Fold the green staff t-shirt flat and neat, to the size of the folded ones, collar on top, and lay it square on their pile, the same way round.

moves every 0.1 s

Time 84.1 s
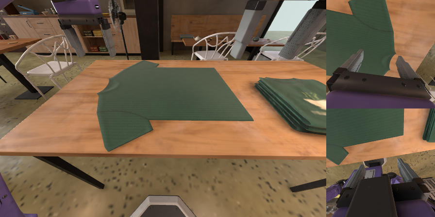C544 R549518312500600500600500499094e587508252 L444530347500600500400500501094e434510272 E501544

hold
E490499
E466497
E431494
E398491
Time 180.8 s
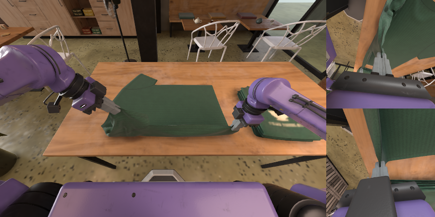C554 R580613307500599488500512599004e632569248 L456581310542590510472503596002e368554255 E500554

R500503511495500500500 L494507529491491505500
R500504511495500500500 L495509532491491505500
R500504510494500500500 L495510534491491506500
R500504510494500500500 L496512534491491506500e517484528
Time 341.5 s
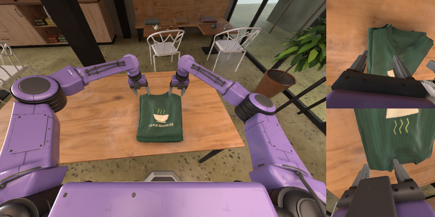C554 R518628374486599500401486498070e579578309 L466628373514599500599486502069e411557306 E500554

R505496497500500500503 L495496497500499500503
R512492495500501501507e514499496 L489492493500498499507
R518488492500502501500e521499493 L482488489501497499500
R522486489500503501505e524498492 L479486487500497499505
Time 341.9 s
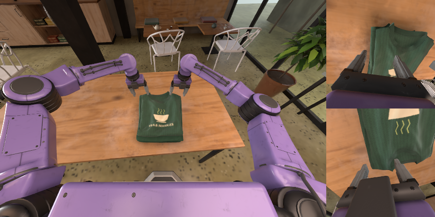C554 R521626372485599500401485499077e583577308 L463626372515599501599485504076e408555303 E500554

R524485486500504501500 L477485484500497499500
R526484484499504501506 L475484481500496499506e471493482
R528484481499504501500 L473484477500495499500
R528483477499504501506 L473483474500495499506
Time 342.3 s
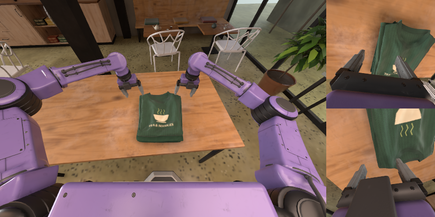C554 R530621367484599501401484503088e593576303 L454621365516599502598484509087e397552297 E500554

R528484474500505501500 L472485471499495499500
R528486471500505501500 L473486469499495499500
R528488469499506500500 L474488467499494500500
R527489466499507500500e532495473 L475489464499493500500
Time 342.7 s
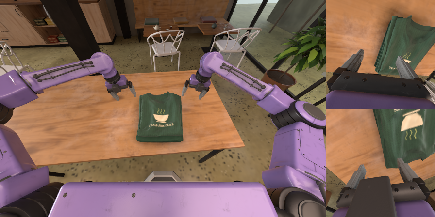C554 R540616358483599503402483509094e606573295 L445616355517599503597483515093e386550287 E500554

R525490463499508499500e530495472 L476491462499492501500
R524491462499508499500e529496470 L477491460499492501500
R522492461499507498500e526495470 L480492460499493502500
R520494462499506498500 L482494460499493502500
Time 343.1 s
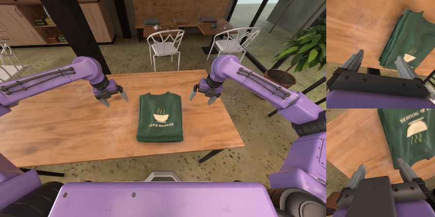C554 R548612345484599504403484519094e616571285 L437612342516599505596484524093e376550274 E500554

R517495463499506499500 L485496463499494502500
R515496465499506499500 L487497465499494501500
R512498469498505499500 L489497469499495501500
R510499474499504499500 L491498474499496501500
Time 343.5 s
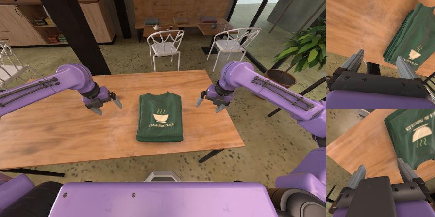C554 R554611333486599505404485526094e623570275 L432611329514599506594485531093e370555262 E500554

R506499484 L494499484
R503500492 L497500493
hold
R500501500499500500500
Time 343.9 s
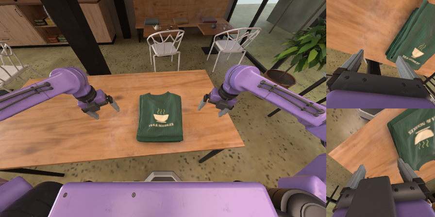C554 R555611328487599505405486528094e625569271 L431611325513599506593486533093e368557259 E500554

hold
R500499500
L500500499
hold
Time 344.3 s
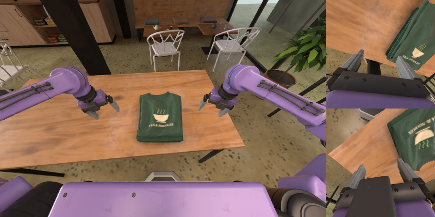C554 R556611328487599504405486528094e625569271 L431611325513599505593486533093e368557259 E500554

hold
hold
hold
hold
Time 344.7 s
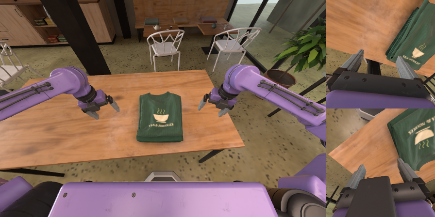C554 R556611328487599504405486528094e625569271 L431611325513599505593486533093e368557259 E500554

hold
hold
hold
hold
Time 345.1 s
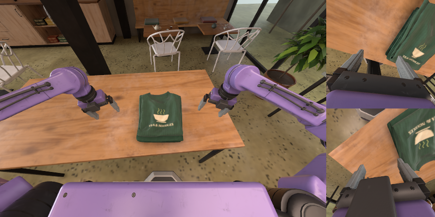C554 R556611328487599504405486528094e625569271 L431611325513599505593486533093e368557259 E500554

done
